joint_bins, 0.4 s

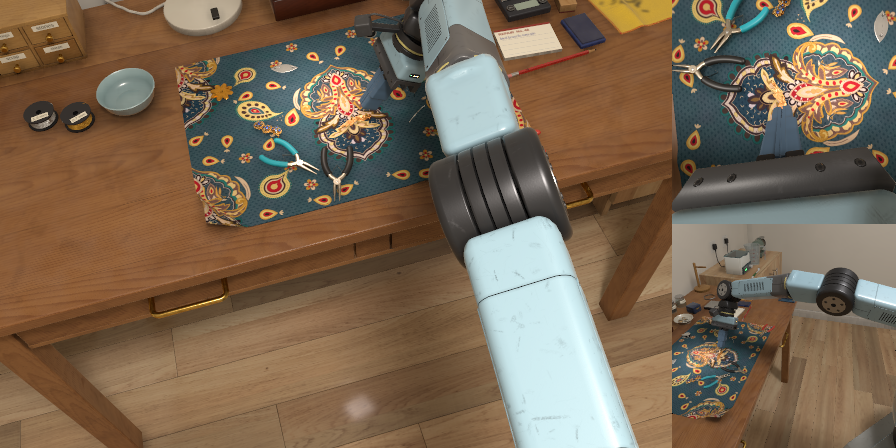R joints 48 76 -22 34 54 79 64, 795 -677 41, 41 32 -85, 71 -69 8, 0. Camera 383 13 873, 34 -45 -83, -86 -50 -8

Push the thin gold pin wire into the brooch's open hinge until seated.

106 121 97 139 115 117 137 4
